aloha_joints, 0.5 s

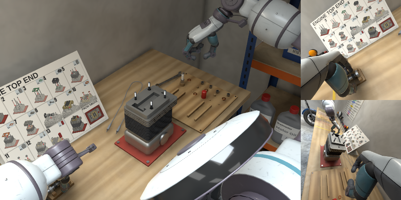R joints 22 99 26 89 128 -77 -52, 638 -587 1049, 1 0 -100, 59 81 1, 13, tips 24 34 133, 26 82 135, 9 54 93. L joints 134 42 -101 125 54 -82 93, 681 66 856, 0 0 -100, -100 -8 0, 44, tips 22 -26 153, 29 -90 155, 6 -90 155. Torso joints 286. Base. Camera -30 322 1786, 55 -53 -65, -70 -71 -1
[2.337, 0.735, -1.764, 2.190, 0.948, -1.433, 1.616, 0.37, 0.022, -0.026, 0.153, 0.029, -0.090, 0.155, 0.006, -0.090, 0.155, 0.380, 1.736, 0.449, 1.553, 2.228, -1.345, -0.900, 0.11, 0.024, 0.034, 0.133, 0.026, 0.082, 0.135, 0.009, 0.054, 0.093, 0.286, 0.000, 0.000, 0.000]

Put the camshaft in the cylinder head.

[2.336, 0.734, -1.764, 2.188, 0.948, -1.433, 1.616, 0.25, 0.022, -0.031, 0.153, 0.029, -0.081, 0.155, 0.005, -0.081, 0.155, 0.380, 1.736, 0.449, 1.553, 2.228, -1.345, -0.900, 0.12, 0.024, 0.034, 0.133, 0.026, 0.083, 0.135, 0.009, 0.054, 0.093, 0.286, 0.000, 0.000, 0.000]
